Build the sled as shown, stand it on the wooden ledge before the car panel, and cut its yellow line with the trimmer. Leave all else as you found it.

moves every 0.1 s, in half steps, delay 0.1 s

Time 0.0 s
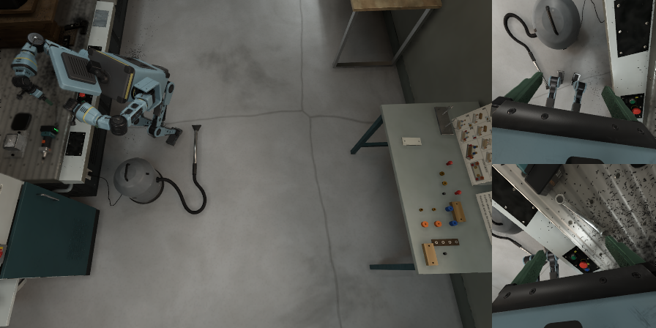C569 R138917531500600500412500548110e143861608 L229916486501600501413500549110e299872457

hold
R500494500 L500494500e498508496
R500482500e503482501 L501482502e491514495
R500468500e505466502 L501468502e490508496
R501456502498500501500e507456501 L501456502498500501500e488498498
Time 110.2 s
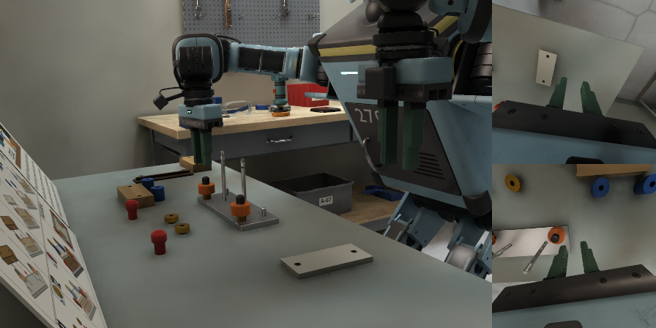C512 R473553497500600500439500579025e478492574 L546534389500600500544500410027e620493373

R488504574502464500540e512498572
R488502574500466500500
R486502574500466500500
R485504576502464500500
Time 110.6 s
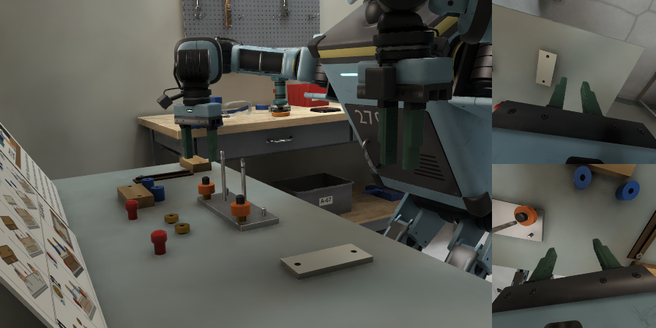C512 R470554513499600500420500560072e480493590 L546534389500600500544500410027e620494373

R485504576502464498500
R486504574500466500500
R486504574500466500500
R486504574500464500500e532504557
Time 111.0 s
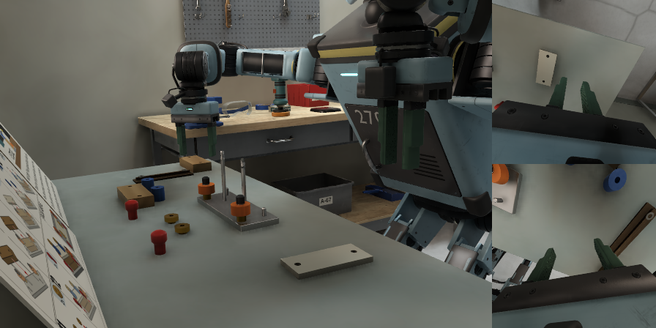C512 R467555530500600500407500536072e485496605 L546534389500600500544500410027e620494373

R487504576502464500500
R488502574502466500500
R486504574500466500500
R486504574500464500500
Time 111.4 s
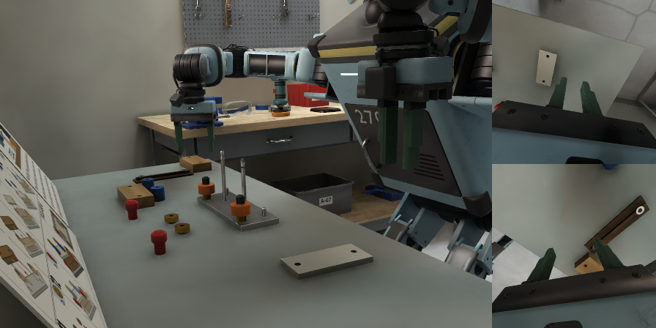C512 R464556546500600500400500510072e493498618 L546534389500600500544500410027e620494373

R485504576500464500500
R486502574500464500500
R485502576502464500500
R485502576502466500500
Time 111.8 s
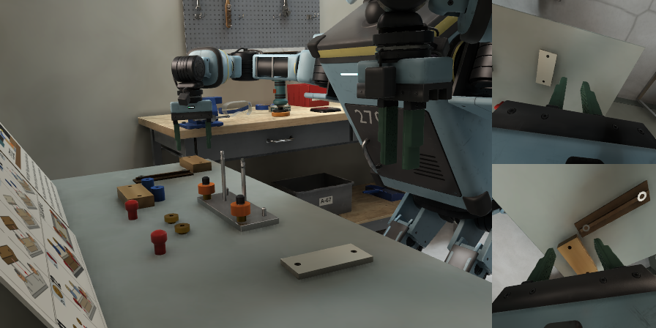C512 R461556563500600499402500482072e502501629 L546534389500600500544500410027e620494373

R488512568500468500500
R490526556500472500500
R493526538502482500500
hold
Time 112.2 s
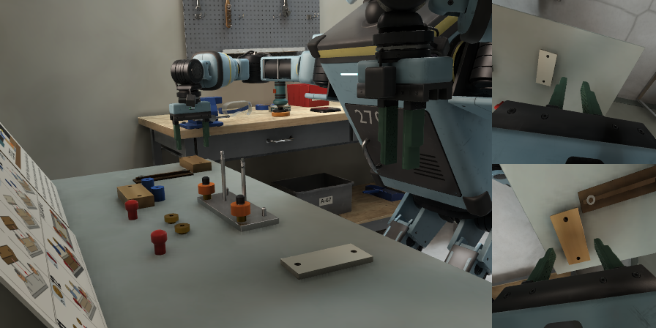C512 R459559578500600500409500459072e510504636 L546534389500600500544500410027e620494373

R500502502
R500500500500500500500
R500500500
hold
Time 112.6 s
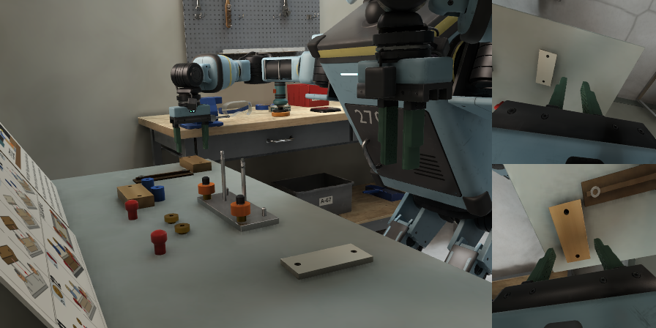C512 R458561580500600501410500456072e511504636 L546534389500600500544500410027e620494373

R500512498
R500532498
R500542498
R500540498
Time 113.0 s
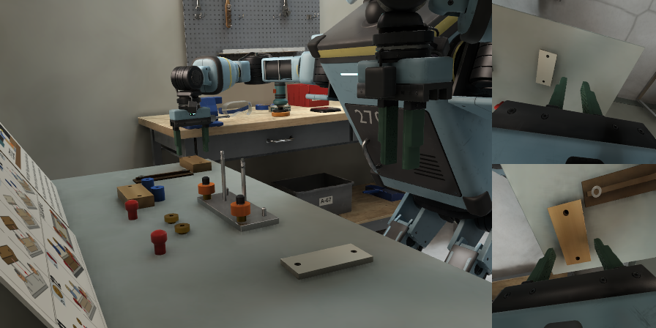C512 R458564580500600500410500456072e510505636 L546534389500600500544500410027e620494373

R500532500
R500524500
R500512500
R500504500
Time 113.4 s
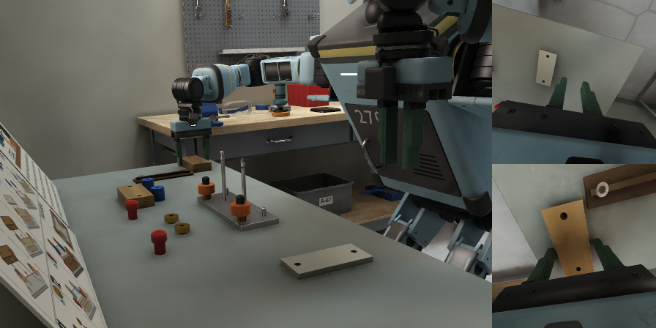C512 R458571579500600500410500456072e510506636 L546534389500600500544500410027e620494373

hold
R500500500500500500460
R500500500500500500460
R498500500500500500460
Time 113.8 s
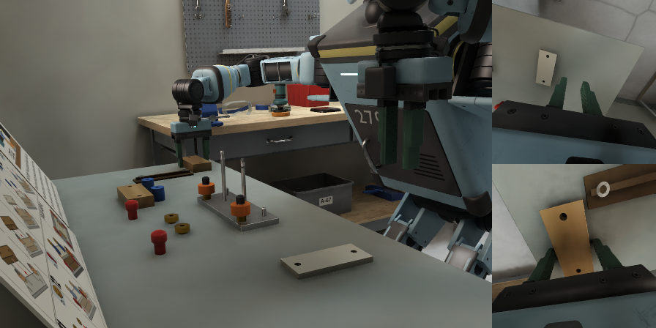C512 R458572579500600500410500456062e510506636 L546534389500600500544500410027e620494373

R498500500500500500490
R500496500500500500490
R500476500500500500490
R502454494
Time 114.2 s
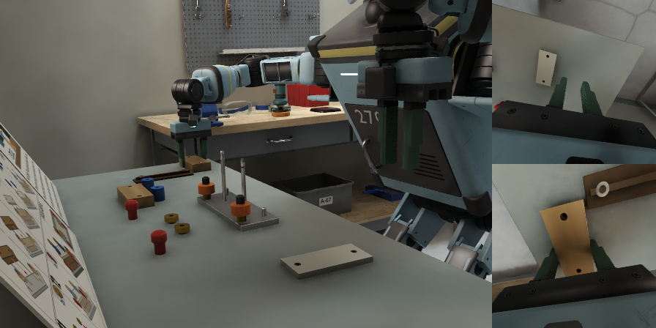C512 R458572579500600501410500456055e510506636 L546534389500600500544500410027e620494373

R515448464
R528452433e475482479 Le500500502
R537462413e463478469
R539470405e457480461
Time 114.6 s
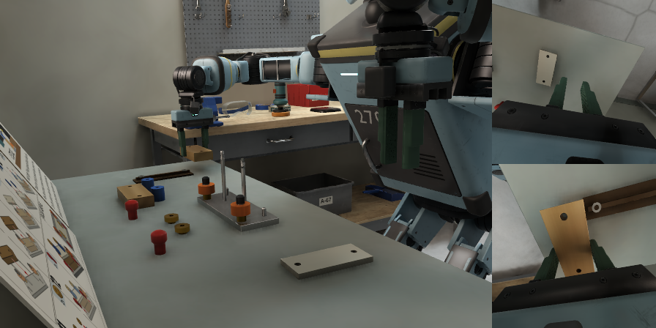C512 R461562572500600500410500456055e507504634 L546534390500600500544500410027e620494373

R541474403e452480452
R541474405e452478444
R541474405e452478440
R541474403e452478434
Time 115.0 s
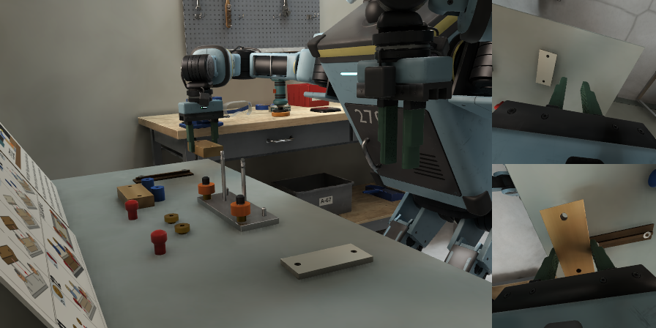C512 R470555551500600501410500456055e497499623 L546534389500600500544500410027e620494373

R539472403e454474426
R541472405e459472421
R541472405e463472415
R539472403498498502500
